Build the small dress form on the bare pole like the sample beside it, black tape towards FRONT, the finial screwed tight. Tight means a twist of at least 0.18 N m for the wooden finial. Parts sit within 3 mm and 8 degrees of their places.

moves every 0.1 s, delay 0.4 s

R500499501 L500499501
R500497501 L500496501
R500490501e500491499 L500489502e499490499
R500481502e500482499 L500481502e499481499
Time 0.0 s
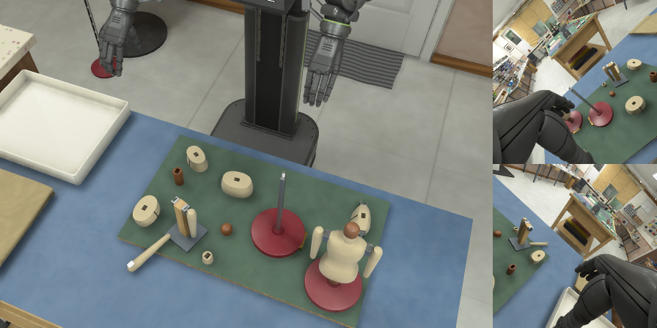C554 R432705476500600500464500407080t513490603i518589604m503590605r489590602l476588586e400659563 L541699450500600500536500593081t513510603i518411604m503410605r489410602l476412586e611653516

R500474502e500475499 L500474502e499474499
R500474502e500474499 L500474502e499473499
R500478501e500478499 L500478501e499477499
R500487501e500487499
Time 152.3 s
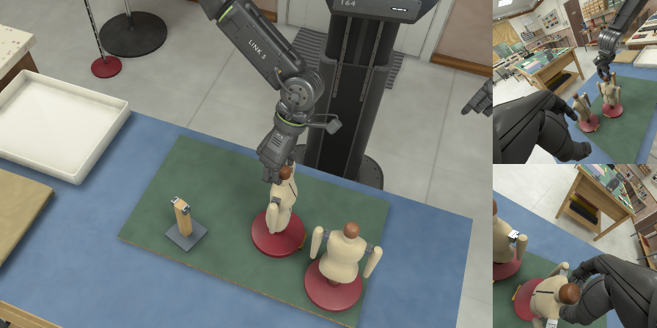C554 R522715402511597521452523416035t512514604i521562605m506562605r491534548l482534544e479634463 L608671411478595522572500570024t512486604i513436606m505463562r492466556l482467550e695636462

R502499501499430499500r500500502l500500501
R501499502499430498500l500500501
R501499503499430498500l500500501e504526491
R501499503499430498500l501500501
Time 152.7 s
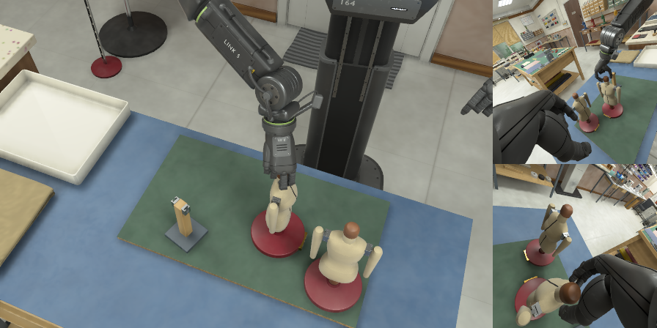C554 R523715402492597523531524408035t512515604i520563605m505563605r491534554l482533547e472639467 L608671411478595522572500570024t512486604i513436606m505463562r492466556l482467550e695635462

R501499504499430499500l501500501e518514481
R501499504499430499500l500500502e523509478
R501500504500430499500l500500501e530495476
R500500504500430500500e536484474
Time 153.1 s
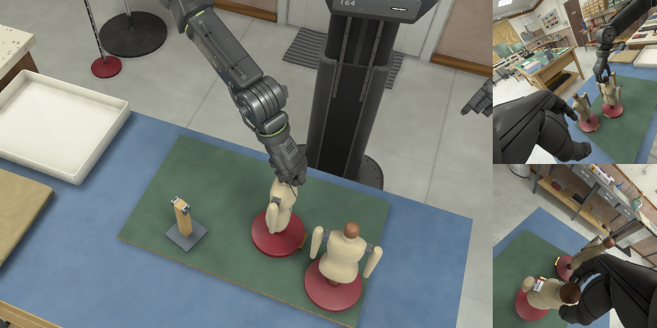C554 R523715402479597510589523461035t513515604i520563605m505563605r491534555l482533548e473648465 L608671411478595522572500570024t512486604i513436606m505463562r492466556l482467550e695635462

R499499503500432500500e539476476
R498498502499440500500e539472479
R497498502499452501500e535472485
R497498502499470501500e526480489
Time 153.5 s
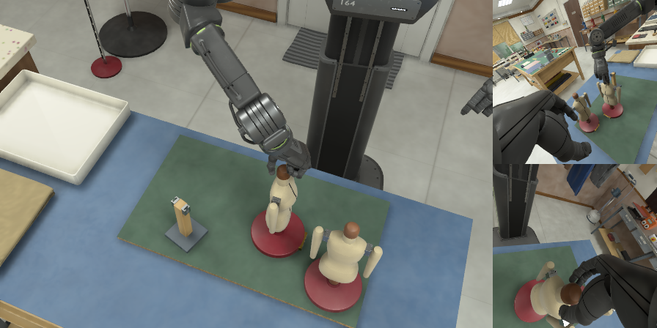C554 R523715403479598493592522531035t513515604i520563605m505563605r491534555l482533550e478649460 L608671411478595522572500570024t512486604i513436606m505463562r492466556l482467550e695635462

R497499502500485501500
R498499501
hold
hold
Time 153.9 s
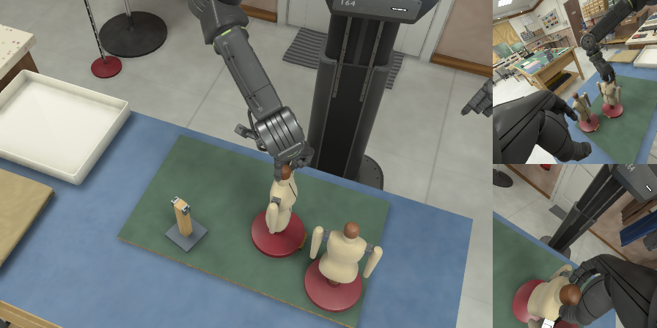C554 R523715403491597480543522587035t513515604i520563605m505563605r491534555l482533550e493638452 L608671411478595522572500570024t512486604i513436606m505463562r492466556l482467550e695636462

R499500502500503500500t500502500i500498500m500498500
R500500502500506500500t500505500i500495500m500496500
R500500502500511500500
R500500501499518500500t500504500i500496500m500496500
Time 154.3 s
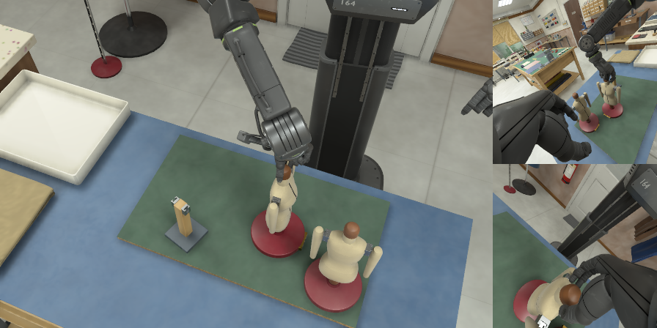C554 R523714403492598479536522591035t513515604i520563605m505563605r491534555l482533550e494637452 L608671411478595522572500570024t512486604i513436606m505463562r492466556l482467550e695635462

R500500501499532500500t500499500i500495500m500496500
R501499500500546500500t501500500i500500501m500501500e480506510
R500500499500558500500t501509498i499497499m500497499r500500499e471512515
R500500498500566499500t502517496i499493498m500493498r500500497l501500498e465515520
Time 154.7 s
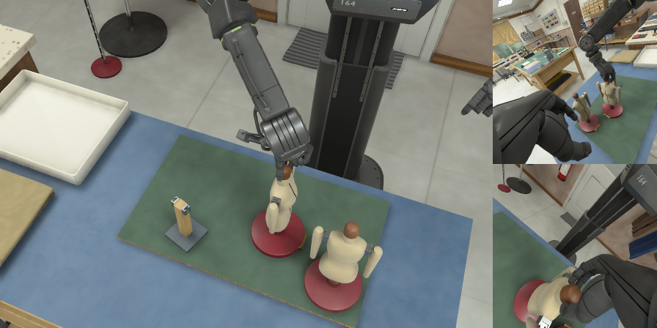C554 R523714403491598480541522588028t513518604i520559605m505559605r491534555l482533550e493638452 L608671411478595522572500570024t512486604i513436606m505463562r492466556l482467550e695635462

R499500498500570499500t502521494i499490496m500490496e465510524
R499499498500572499500t502519495l501500498
R499499498500573499500t502519495i498488497m500489497r500500498l501500498e478492521
R498499499499573500500m499489497r500500498e483490518
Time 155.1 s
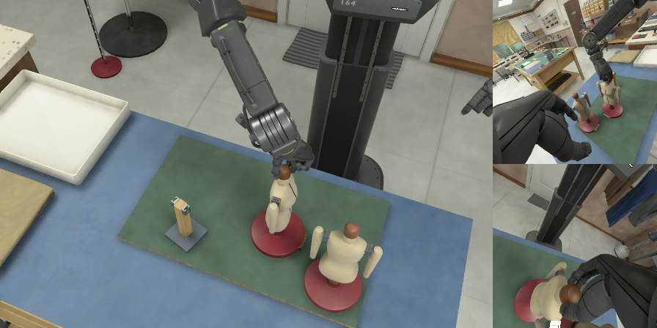C554 R523715403480597488583523551026t512520604i520558606m505559605r491534555l482533550e484640457 L608671411478595522572500570024t512486604i513436606m505463562r492466556l482467550e695635462

R498499499499572500500r500500498l500500498e486494515
R497500499499572499500e491496510
R496500499499572499500r500500498l500500498e495500505
R496500500499572499500e501499499
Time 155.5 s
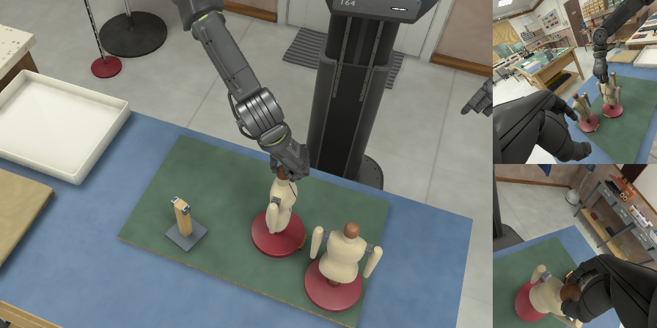C554 R523715402478597508592523469024t513521604i521558605m506558605r492534552l483533547e475639464 L608671411478595522572500570024t512486604i513436606m505463562r492466556l482467550e695635462

R496500500499573500500e509497492
R496500501499573500500t500519494r500501498l500501499e517493486
R496499501499573500500
R496499502499573500500e526493480
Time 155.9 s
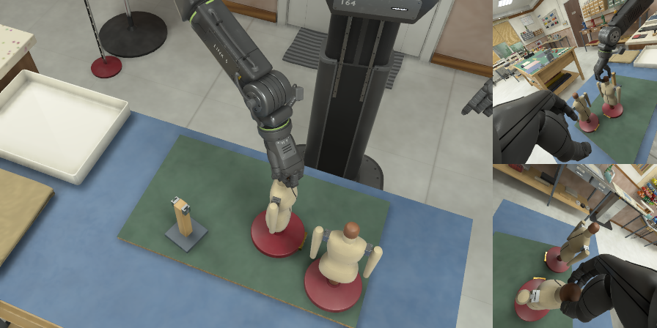C554 R523715402491597522536523410024t513521604i520558605m504557605r492534550l482533545e473638467 L608671411478595522572500570024t512486604i513436606m505463562r492466556l482467550e695635462

R496500503500573500500e531492478
R496500504500572501500e538485478
R497500504501572501500e543481479
R497499505500571501500t501521494i498490497m501492497r500501499l500501499e544482481
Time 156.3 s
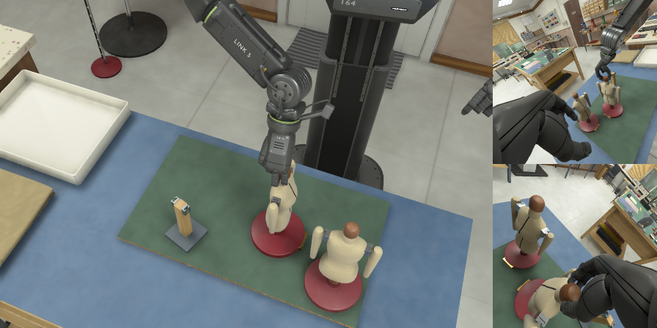C554 R523715402511597520454523414024t513520604i520557605m504557605r492534548l482534544e479636462 L608671411478595522572500570024t512486604i513436606m505463562r492466556l482467550e695635462

R498499504500563501500e540485485
R499499504500551500500e529493489
R499499503500532500500
hold
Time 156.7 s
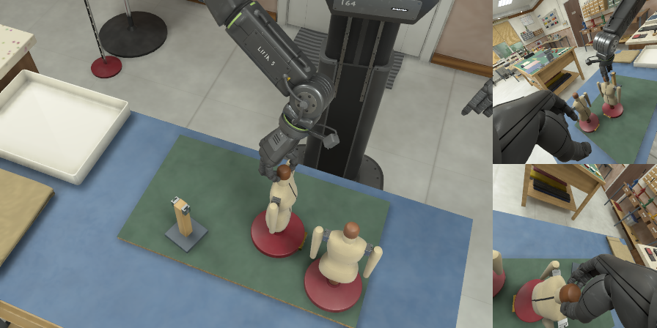C554 R522715402522597507408523470024t512520604i520556605m504556605r492534548l482534544e489632456 L608671411478595522572500570024t512486604i513436606m505463562r492466556l482467550e695635462

hold
hold
hold
R498499502500492500500t501511498i499496499m500496499
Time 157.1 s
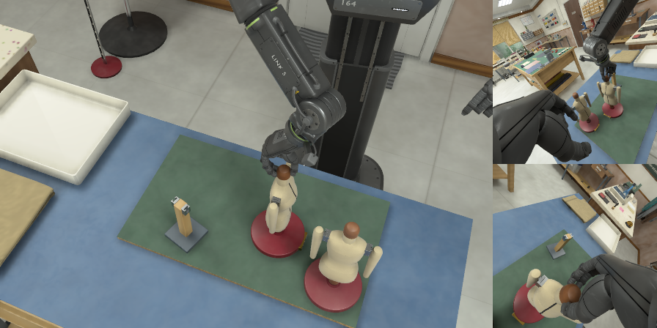C554 R522715402521597492409522534024t511519604i520556605m505556605r492535547l482535543e500628452 L608671411478595522572500570024t512486604i513436606m505463562r492466556l482467550e695635462

R498499501500482500500t500499500i500499500m500499500
R498499500500465499500i500501500m500501500
R499500500500451499500t499499500i500502500m500502500e488493508
R499500499500440499500t499499500i500503500m500503500e478497512
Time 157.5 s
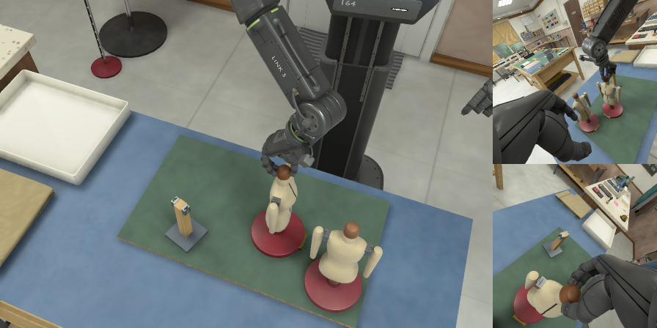C554 R522715402521597492409522536024t511519604i520556605m505556605r492535547l482535543e500628452 L608671411478595522572500570024t512486604i513436606m505463562r492466556l482467550e695635462

R500500499499434500500t499498500i500503500m500503500e467507515
R501499499499432500500t500497499i500505500m500504500r500500502l500500502e456520518
R501499499499432500500t501499499r500499503l500499502e453529520
R501499499499432499500t501500500m500503500r500499506l501498505
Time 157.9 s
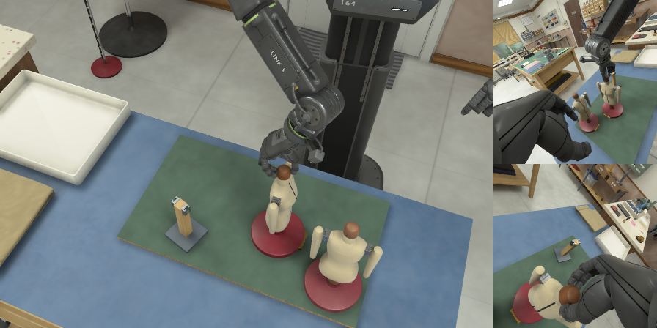C554 R522715402523597500403523503028t512516605i520557605m505557605r492535547l482535543e497626454 L608671411478595522572500570024t512486604i513436606m505463562r492466556l482467550e695635462

R501499500499432499500t501501500l500499503
R502499501499432499500
R502499501499432500500r500500502l500500501
R502499501499432499500
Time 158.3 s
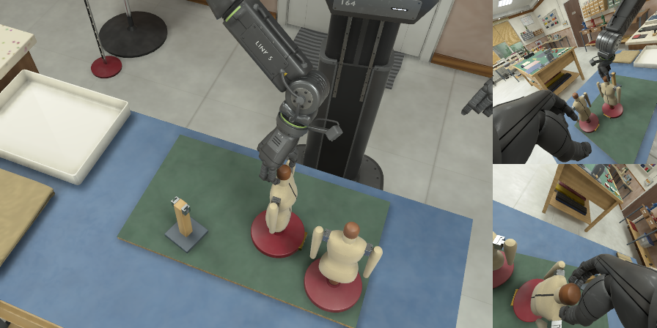C554 R522715402514597518437523426035t512514604i520563605m505562605r492535549l482534544e481633461 L608671411478595522572500570024t512486604i513436606m505463562r492466556l482467550e695636462

R502499501499432499500r500500502l501499502
R502499501499432499500
R502499502499432499500e500525494
R501500502499431499500l500500501
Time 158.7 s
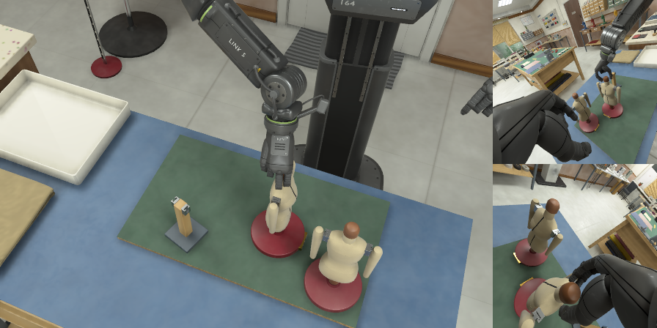C554 R523715402496597523512523404035t512515604i520563605m505563605r492534554l482533548e473638467 L608671411478595522572500570024t512486604i513436606m505463562r492466556l482467550e695636462

R501499503500431499500
R501500504500431499500e517517482
R501499504500431499500e524508477
R501499504500431499500e529493477
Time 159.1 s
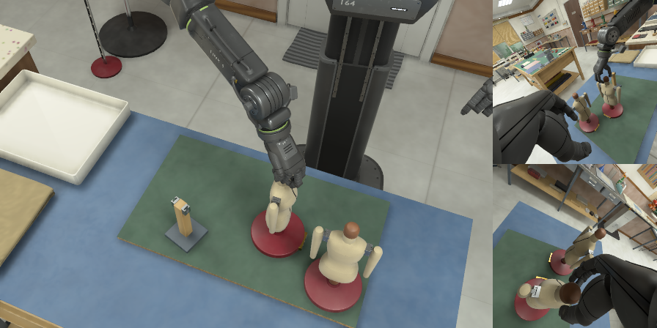C554 R523715402481597514579524443035t512515604i520563605m505563605r492534555l482532549e472646466 L608671411478595522572500570024t512486604i513436606m505463562r492466556l482467550e695635462

R500499504500431499500e535482475
R499499503499432500500e539474476
R498499503499433500500e542470478
R497499502500441501500e543469482
